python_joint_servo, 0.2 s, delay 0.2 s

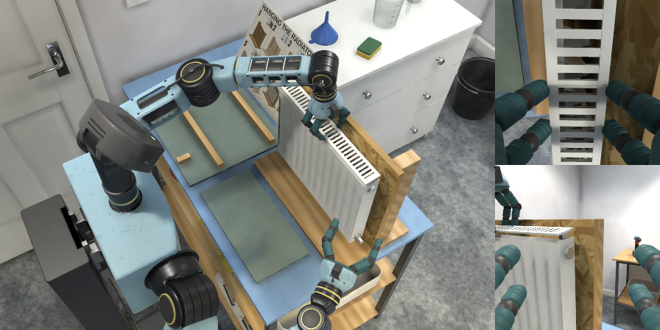R joints -26 37 16 130 122 -17 13, 486 -253 355, 85 49 20, 50 -86 0, 89, tips 19 -52 132, 19 53 131, -19 52 132, -19 -53 131. L joints 106 3 -89 44 -87 96 41, 610 40 386, 16 0 -99, 99 -1 16, 41, tips 19 29 131, 19 -29 131, -19 -29 131, -19 29 131. Torso joints 771. Base. Camera -5 -632 1415, 29 52 -80, 86 -51 -2
right.servo_j([-0.453, 0.641, 0.288, 2.269, 2.136, -0.304, 0.231])
right.gripper.move(0.089)
right.move_thumb(0.019, -0.052, 0.132)
right.move_index(0.019, 0.053, 0.131)
right.move_middle(-0.019, 0.052, 0.132)
right.move_ring(-0.019, -0.053, 0.131)
left.servo_j([1.848, 0.046, -1.556, 0.769, -1.511, 1.667, 0.720])
left.gripper.move(0.041)
left.move_thumb(0.019, 0.029, 0.131)
left.move_index(0.019, -0.029, 0.131)
left.move_middle(-0.019, -0.029, 0.131)
left.move_ring(-0.019, 0.029, 0.131)
torso.move(0.771)
base.move(0.000, 0.000, 0.000)

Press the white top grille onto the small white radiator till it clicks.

right.servo_j([-0.451, 0.641, 0.286, 2.267, 2.136, -0.304, 0.231])
right.move_thumb(0.019, -0.053, 0.132)
right.move_middle(-0.019, 0.053, 0.132)
left.servo_j([1.834, 0.048, -1.561, 0.774, -1.514, 1.657, 0.720])
left.gripper.move(0.026)
left.move_thumb(0.019, 0.023, 0.130)
left.move_index(0.019, -0.018, 0.129)
left.move_middle(-0.019, -0.019, 0.129)
left.move_ring(-0.019, 0.019, 0.129)
